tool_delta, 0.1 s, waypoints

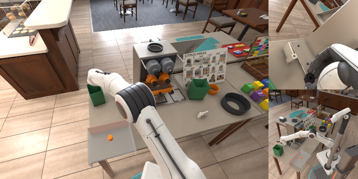R -105 746 616, 11 99 -11, 73 0 69, 24, tips 21 43 176, 34 90 178, 9 85 177, -15 61 79, -31 59 72. Base. Camera 827, 0 74 67, 100 0 0

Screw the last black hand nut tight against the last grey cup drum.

R479502494498490483485t503528491i497484495m500487494r500501500l501500500 B500500500
